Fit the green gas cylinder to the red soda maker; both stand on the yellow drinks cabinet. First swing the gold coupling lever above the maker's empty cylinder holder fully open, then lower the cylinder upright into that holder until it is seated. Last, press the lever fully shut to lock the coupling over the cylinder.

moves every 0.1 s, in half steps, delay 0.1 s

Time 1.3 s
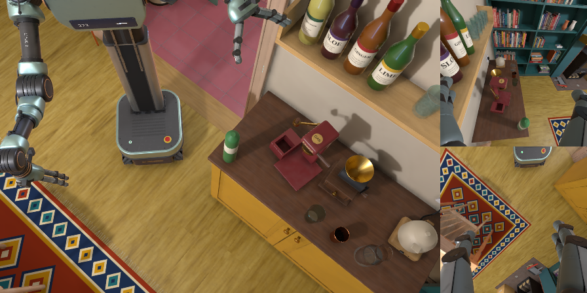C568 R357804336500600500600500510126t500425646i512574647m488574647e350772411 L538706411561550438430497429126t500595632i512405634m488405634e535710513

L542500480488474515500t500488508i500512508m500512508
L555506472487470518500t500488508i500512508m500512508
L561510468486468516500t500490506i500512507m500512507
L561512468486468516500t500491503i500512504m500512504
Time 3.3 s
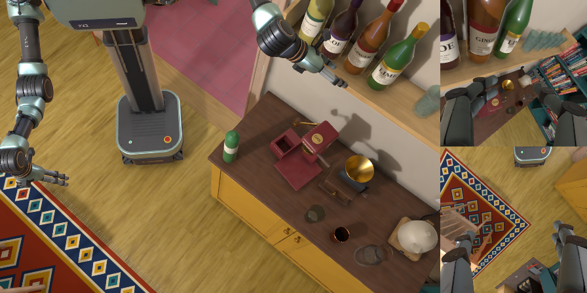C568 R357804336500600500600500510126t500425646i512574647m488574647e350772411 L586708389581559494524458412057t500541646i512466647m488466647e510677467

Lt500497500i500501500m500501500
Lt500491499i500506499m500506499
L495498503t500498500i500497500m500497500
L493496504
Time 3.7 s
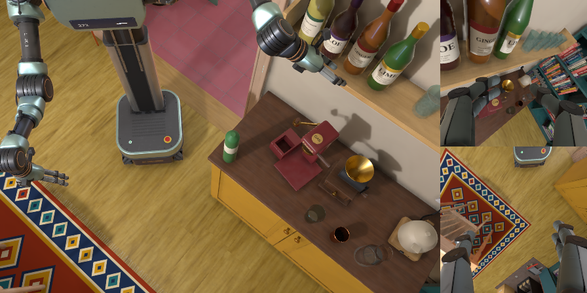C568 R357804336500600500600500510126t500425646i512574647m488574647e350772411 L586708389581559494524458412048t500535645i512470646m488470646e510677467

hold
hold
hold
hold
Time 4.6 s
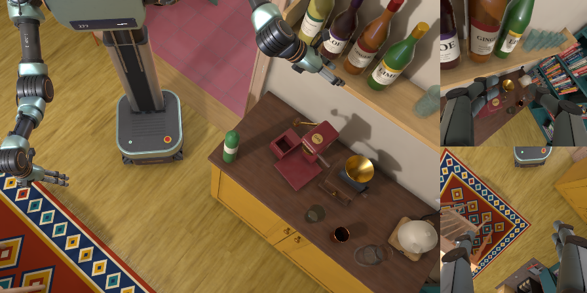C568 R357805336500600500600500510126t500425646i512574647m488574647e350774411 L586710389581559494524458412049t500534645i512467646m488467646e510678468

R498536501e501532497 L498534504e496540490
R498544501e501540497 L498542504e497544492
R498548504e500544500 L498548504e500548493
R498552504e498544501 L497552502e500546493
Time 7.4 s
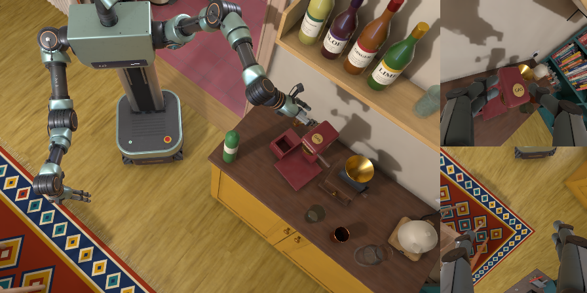C568 R357872336500600500600500510126t500425646i512574647m488574647e350840411 L586776389581559494524458412049t500534645i512467646m488467646e510744468

R498542504e499540498 L498542504e498544494
R498538504e499538498 L498538504e498542494
R497534502e501536497 L498532504e496542493
R498526501e501534494 L497524502e494542490
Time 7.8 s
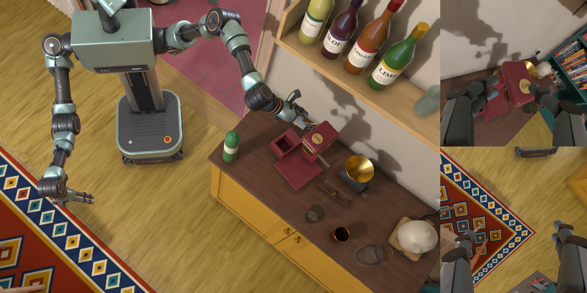C568 R357879336500600500600500510126t500425646i512574647m488574647e350847411 L586784389581559494524458412049t500534645i512467646m488467646e510751468

R498518501e500522496 L497516502e495530492
R498510501e501510497 L497510502e497514492
hold
hold
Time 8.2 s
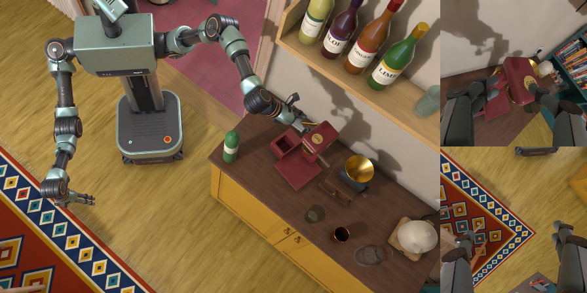C568 R357884336500600500600500510126t500425646i512574647m488574647e350852411 L586788389581559494524458412049t500534645i512467646m488467646e509757467

hold
hold
L497512502
L496524500
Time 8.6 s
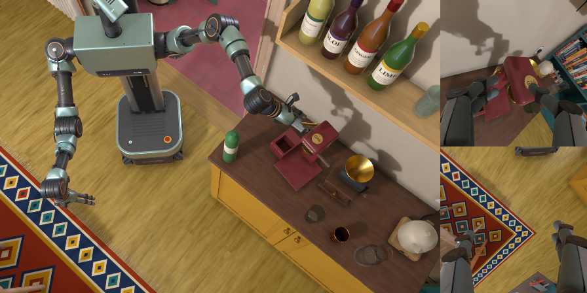C568 R357884336500600500600500510126t500425646i512574647m488574647e350852411 L586790389581559494524458412049t500534645i512467646m488467646e510757467

L497532499
L500538500503500501500
L501538502504500502500
L502532503504500502500
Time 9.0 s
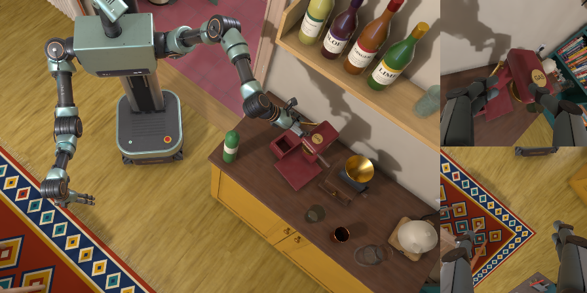C568 R357884336500600500600500510126t500425646i512574647m488574647e350852411 L586796389581559495524459412051t500535645i512467646m488468646e511759467

R499500503 L504536502507500503500
L506542498508500505500t500498500m500499500
L507542496t500491499i500505500m500502500
Lt500483497i500510498m500507499
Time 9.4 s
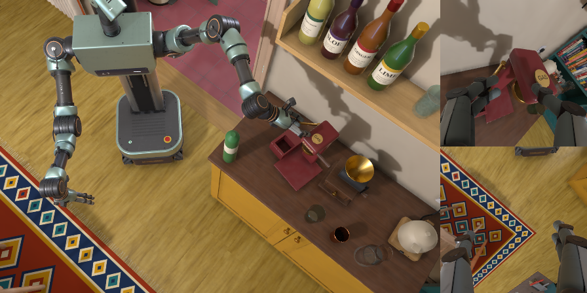C568 R356884337500600500600500510126t500425646i512574647m488574647e350852411 L585797390582557495525458413053t500540645i512468646m488471646e512760466

L508540495t500474494i500516496m500513497
Lt500474494m500512497
L506542501514504510500t500500501i500487502m500487502
L504546517524508511500t500512501i500474503m500474503
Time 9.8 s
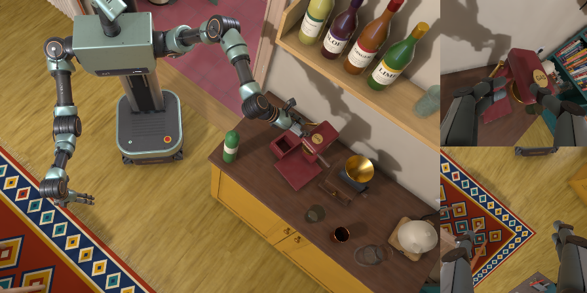C568 R356884336500600500600500510126t500425646i512574647m488574647e350852410 L586797389582557494524457413037t500535644i512481643m488482643e512760466

L502550529533516510500t500518501i500471503m500471503
L507546522536520508500t500514501m500475501
L510540512534518509500i500484500m500475500
L510540505525512510500i500484500m500476499
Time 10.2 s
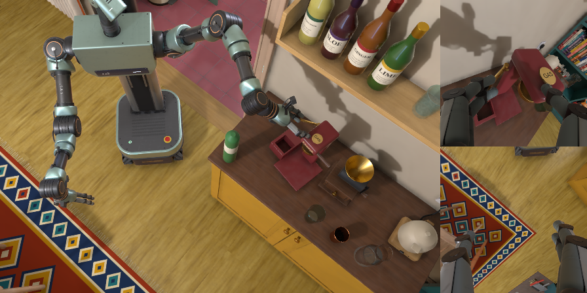C568 R356884336500600500600500510126t500425646i512574647m488574647e350852411 L586798393582558494515469406078t500557645i512460647m488464647e514760471

Lt500496501i500487499m500477498
L509542499517504508500t500493501i500488499m500478498
L508542502t500492501m500478497
Lt500491501i500490499m500479497
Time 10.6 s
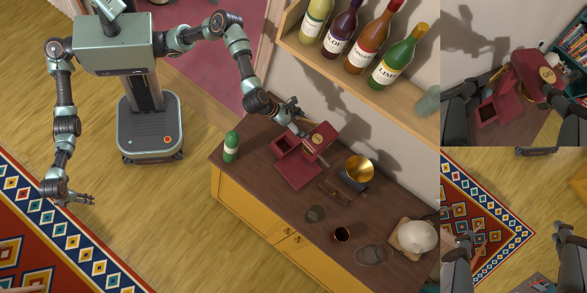C568 R356884336500600500600500510126t500425646i512574647m488574647e350852410 L586797393581558493512471405087t500558645i512452646m488455647e515760472

L508546505520504509500t500495502i500486499m500474496
L509552511528510511500t500495502i500485499m500473496
L511558514534512512500m500473496
L511560510532508513500t500492502i500489498m500474495
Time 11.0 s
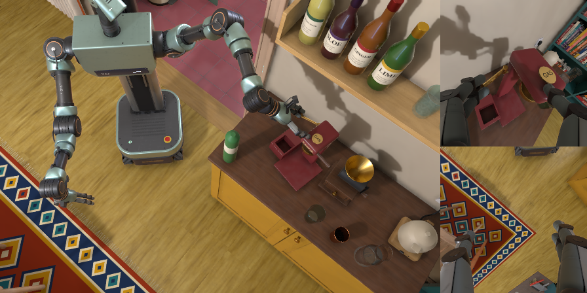C568 R356884336500600500600500510126t500425646i512574647m488574647e350852411 L587797394581558491508474404097t500561645i512444647m488449647e516760474

L508560505526504512500t500488502i500493498m500476494
Lt500485502i500495498m500476494
Li500495499m500479495
L509560506528506511500t500485502m500481496
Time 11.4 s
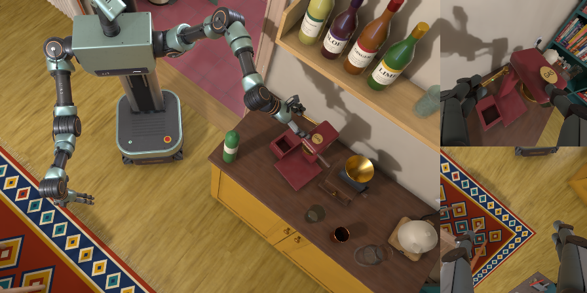C568 R356884336500600500600500510126t500425646i512574647m488574647e350852411 L587797394581558490506475403103t500562644i512439646m488446647e517761475

L513560513531516511500t500490502i500498500m500488498
L515560516534522512500t500496502i500500501m500492499
L512560511533518510500t500497502i500502501m500496500
Lt500493502m500495500
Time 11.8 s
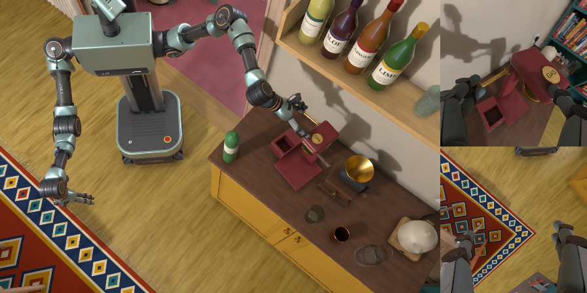C568 R356884337500600500600500510126t500425646i512574647m488574647e350852410 L588797397579559485499478403111t500570643i512439646m488445647e520763480

Lt500489503m500492500
Lt500486503m500490499
L503558493t500485504m500490499
Lt500483504m500489498
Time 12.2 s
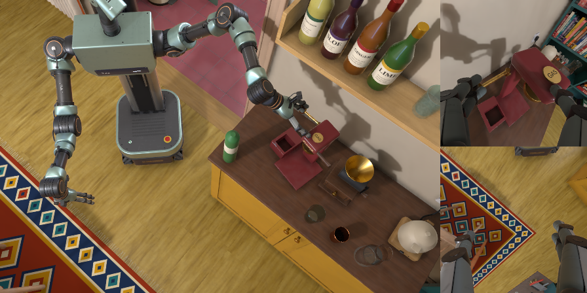C568 R356884337500600500600500510126t500425646i512574647m488574647e350852410 L589797397579559485498478403111t500570643i512439646m488444648e520763481

R507502496 Lt500482504m500489497
Lt500482504m500489497
Lt500481504
Lt500481504m500492498
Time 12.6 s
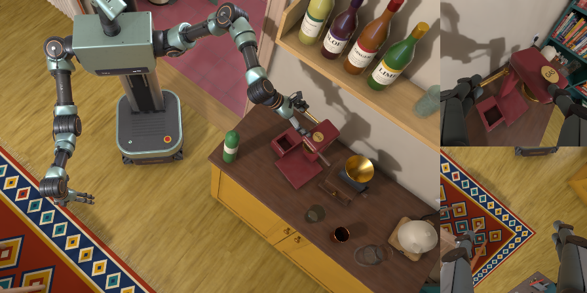C568 R356884337500600500600500509126t500425646i512574647m488574647e350852410 L589797397579559485498477403110t500566644i512439646m488439646e520763481

Lt500481503
R506502494 L500562493t500481503
Lt500481503m500497499
Lt500481503m500499500
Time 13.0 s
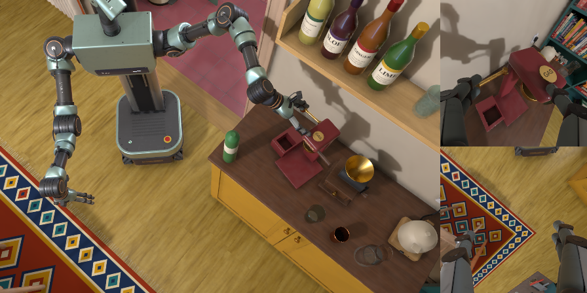C568 R356884337500600500600500510126t500425646i512574647m488574647e350852410 L589796397580559485498477403110t500564645i512439646m488435645e520763481

Lt500481503m500501500
Lt500481503m500504501
L502564492t500484503i500497500m500502501
L507564496534516509500t500489504i500493500m500498501
L513566501539526509500t500490504
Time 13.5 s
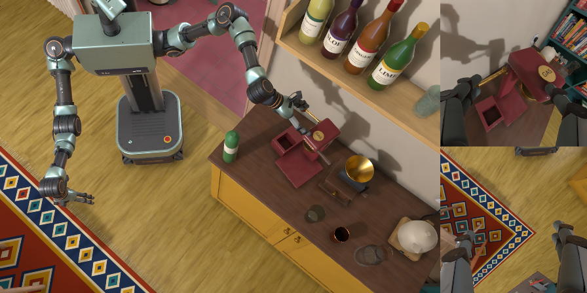C568 R356884337500600500600500510126t500425646i512574647m488574647e350852410 L589796397580558485498477403108t500563646i512439646m488436646e520763481

L513568501538524507500t500491504
Lt500491503m500492499
Lt500491503m500489498
L502568489t500491502m500487497
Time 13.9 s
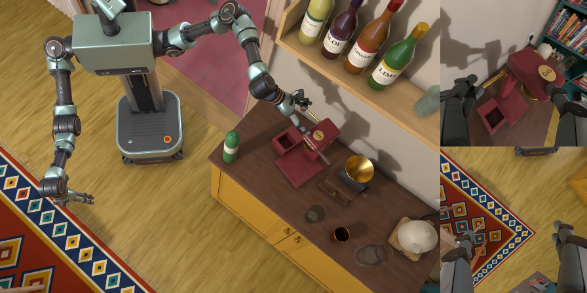C568 R356883337500600500600500510126t500425646i512574647m488574647e350852410 L590796399579558479489480403112t500566647i512432646m488441648e523766486

Lt500492502m500486497
L502570489534508509500t500494501m500485496
R506504494 Lt500496501m500484495
Lt500498501m500484495
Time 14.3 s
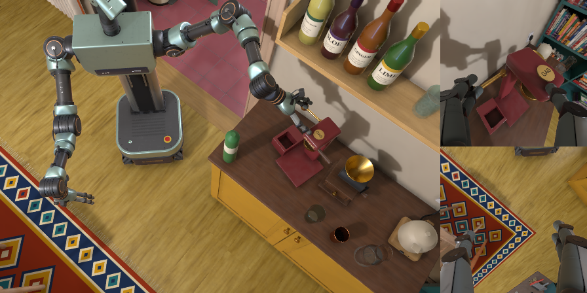C568 R356883337500600500600500510126t500425646i512574647m488574647e350852410 L591796399579558479489480403112t500564647i512432646m488439649e524766486

Lt500499501m500483494
Lt500500501m500482493
Lt500501500m500481493
Lt500498501m500481493
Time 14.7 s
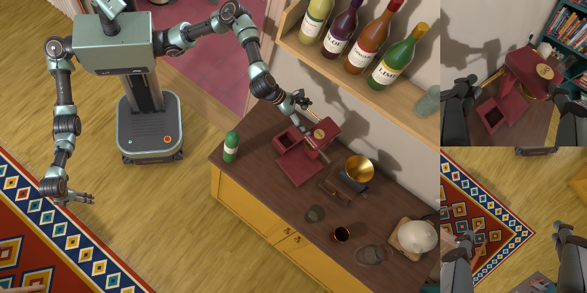C568 R356884337500600500600500510126t500425646i512574647m488574647e350852410 L590796399578559479488481403118t500570646i512432646m488436648e524766486

Lm500482493
Lm500483493
R507502496 L502562492m500483493
Lm500483493
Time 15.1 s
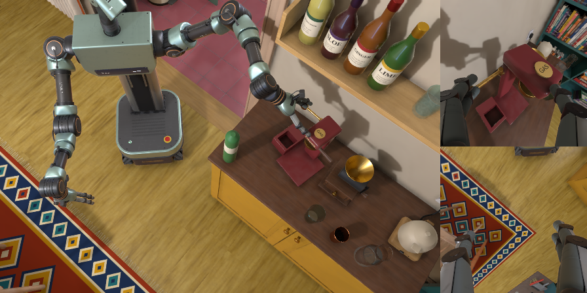C568 R356884337500600500600500510126t500425646i512574647m488574647e350852410 L591797399578559479488481403121t500571645i512432646m488433647e524766486

hold
hold
Lt500495501m500484494
Lt500494502m500488496
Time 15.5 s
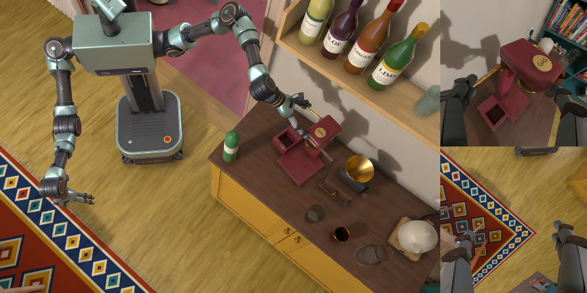C568 R356884336500600500600500509126t500425646i512574647m488574647e349852411 L590800397577561483485491401122t500568646i512432646m488426644e523765483

R505496504 L506536506t500498500m500492497
R507492507 L507528515t500502499m500495499
L507524515t500505499i500498500m500496500
L510524515492500505500t500513497i500491499m500489498
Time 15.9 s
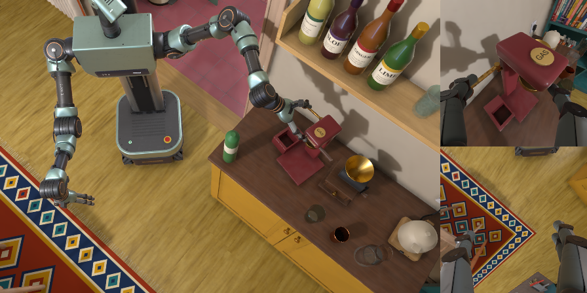C568 R356884336500600500600500510126t500425646i512574647m488574647e350853411 L590802397577562487485499401123t500568646i512432646m488423643e522765481

L512524519493500504500t500513496m500490497
L514524515493502504500t500507498m500492497
L514522510490504504500i500498499
L512520507489504505500t500499501m500496498
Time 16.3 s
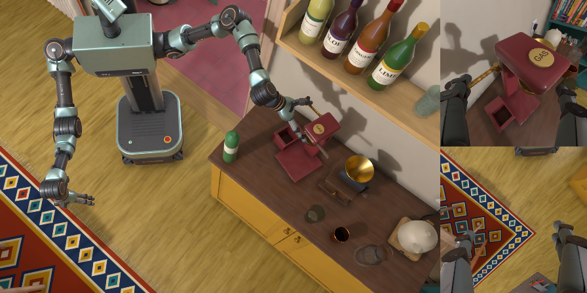C568 R356884336500600500600500510126t500425646i512574647m488574647e350852411 L591802399577562486482501402126t500579643i512423645m488416642e524767484

Lm500499499
Lm500502501
Lm500505502
Lm500507503
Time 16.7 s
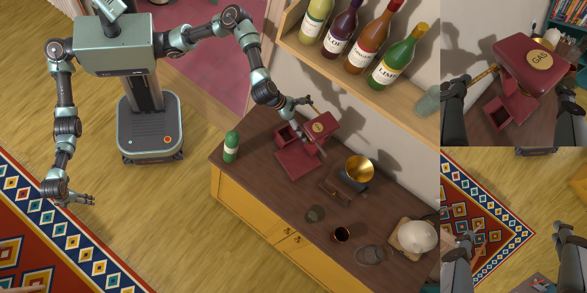C568 R356884336500600500600500510126t500425646i512574647m488574647e350852411 L591803399577563486482500402126t500579644i512423645m488413640e524767484

Lm500510504
L507514503t500496501i500502501m500513506
L503506501494502502500t500488502i500510502m500519507
L497494495500502500500m500517507
